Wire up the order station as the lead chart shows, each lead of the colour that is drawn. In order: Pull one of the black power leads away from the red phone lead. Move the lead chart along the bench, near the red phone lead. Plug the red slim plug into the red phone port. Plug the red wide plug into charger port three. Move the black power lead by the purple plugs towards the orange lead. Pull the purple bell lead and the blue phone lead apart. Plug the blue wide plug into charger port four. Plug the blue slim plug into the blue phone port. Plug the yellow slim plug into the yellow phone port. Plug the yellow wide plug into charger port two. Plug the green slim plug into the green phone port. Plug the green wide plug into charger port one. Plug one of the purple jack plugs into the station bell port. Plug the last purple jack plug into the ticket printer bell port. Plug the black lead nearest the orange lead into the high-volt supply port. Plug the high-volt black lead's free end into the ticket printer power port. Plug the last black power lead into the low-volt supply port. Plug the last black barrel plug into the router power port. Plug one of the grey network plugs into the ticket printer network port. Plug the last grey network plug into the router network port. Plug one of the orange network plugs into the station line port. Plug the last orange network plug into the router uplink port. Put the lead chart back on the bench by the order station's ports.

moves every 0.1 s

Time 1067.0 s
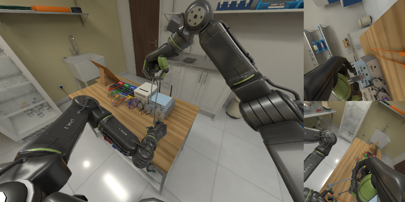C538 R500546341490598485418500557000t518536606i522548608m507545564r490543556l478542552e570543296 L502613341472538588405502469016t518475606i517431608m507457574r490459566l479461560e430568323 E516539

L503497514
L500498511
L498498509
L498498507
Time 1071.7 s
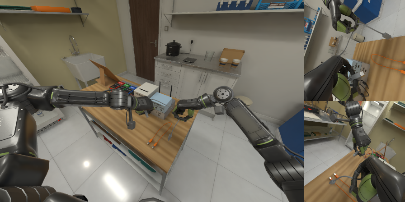C538 R530600337472596491410477536000t518538606i520547607m507545563r490544556l478542551e600586274 L489599352496591541407511466003t519467607i518442609m507455563r490457556l478458551e396545307 E516539

R485528517503499506500t501515491i503487489 L495478504487500494500
R483523517503500506500t502517490i504485488 L496478504487500494500
R482520518503500505500t502516491i503486489 L497478504488501495500
R481517519502500505500t501512493i502489492 L498480504491501496500
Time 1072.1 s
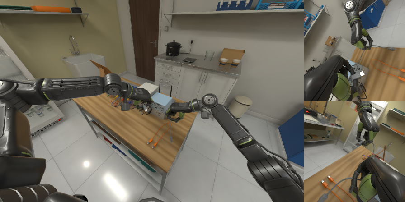C538 R522610345465593494411468534000t518538606i520547607m507545563r490544556l478542551e591592276 L488590353504597524407512465003t519467607i518442609m507455563r490457556l478458551e393541305 E516539

R481515518502500505500t501510494i502490493m500501499 L500481503493500496500
R483512515502500504500t501512493i502489491 L500482502494500497500
R488509511502500502500t502514492i503487490 L500484502495499498500
R494504505 L501489501496494498500
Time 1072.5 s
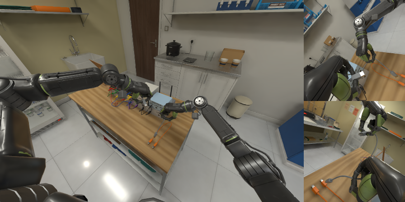C538 R515616352460592496413463533000t518538606i520547607m507546562r490544556l478542551e583594280 L488583355508598516409514462003t519467607i518442609m507455563r490457556l478458551e394540304 E516539

R499500500501501501500t501509495i502491494 L501494500498488498500
L500495501498482498500e501492499
Rm500500501 L499494501498477497500e502491499
L499493502498474496500e503493501
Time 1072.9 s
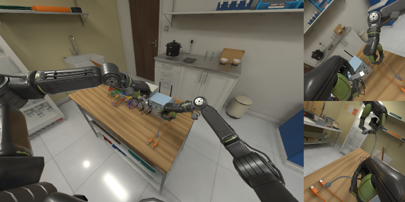C538 R515615352459591497413463533000t518538606i520547607m507546562r490544556l478542551e582594280 L487581356508599515424515437003t519467607i518442609m507455563r490457556l478458551e394537304 E516539

L499494502497473496500e505494503
L499495503497472496500e507493505
R501500500501501501500 L498497502497472496500e510494507
R501499502501502502500 L498497502498472496500
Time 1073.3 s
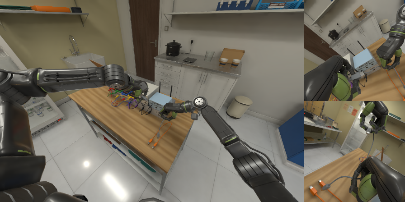C538 R515616352458591498414462534000t518538606i520547607m507546562r490544556l478542551e583595280 L486580357509599513457516411003t519467607i518442609m507455563r490457556l478458551e397534306 E516539

R501500503502504503500 L497500502498472496500
R500501505502505505500 L497501502498471496500
R500501506503505506500 L496502502498472496500e518492510
R499501507503506506500 L496504504498472496500
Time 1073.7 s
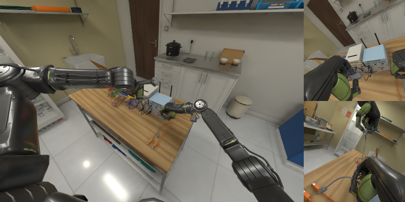C538 R515616356452588504420454538000t518538606i520547607m507546562r490544556l478542551e582597278 L484581359510599514499514401003t519467607i518442609m507455563r490457556l478458551e403532310 E516539

R500501508504507507500 L495506506499472495500
R501501509505508508500 L494510507500473494500
R501500510505507508500 L493511507501475494500
R500499506503504505500 L495507505501484496500
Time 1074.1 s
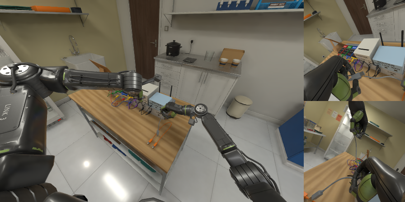C538 R514617360444581514429443543000t518538606i520547607m507546562r490544556l478542551e580602275 L481585363512598518537512408003t519467607i518442609m507455563r490457556l478458551e409533314 E516539

hold
L500498499500499500500
L501498498
hold
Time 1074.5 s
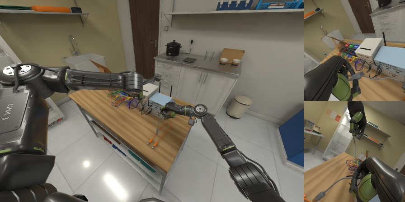C538 R514617361443581515430443543000t518538606i520547607m507546562r490544556l478542551e580603275 L481585363513598518539512409003t519467607i518442609m507455563r490457556l478458551e410533315 E516539

hold
R501499499
hold
hold
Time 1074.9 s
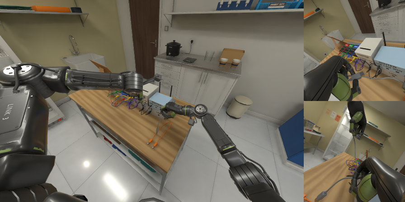C538 R514617361443581515430443543000t518538606i520547607m507546562r490544556l478542551e580603275 L481585363513598518539512409003t519467607i518442609m507455563r490457556l478458551e410533315 E516539

hold
hold
hold
hold
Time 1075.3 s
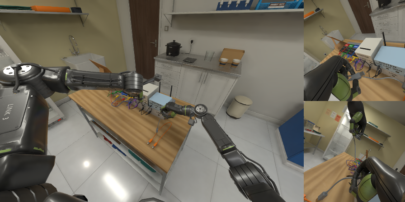C538 R514617361443581515430443543000t518538606i520547607m507546562r490544556l478542551e580603275 L481585363513598518539512409003t519467607i518442609m507455563r490457556l478458551e410533315 E516539

hold
hold
hold
hold
R501498504503503504500 L496508505502489496500e504502503
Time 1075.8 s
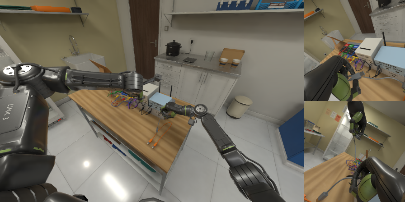C538 R514617361443581515430443543000t518538606i520547607m507546562r490544556l478542551e580603275 L481585363513598518539512409003t519467607i518442609m507455563r490457556l478458551e410533315 E516539

R501498509505506507500 L491518512504478491500
R501498511505506508500 L489527517504475490500
R501496511505506508500 L488533519504476491500t502478486i505522485
R501495510505505507500 L488539519504480492500
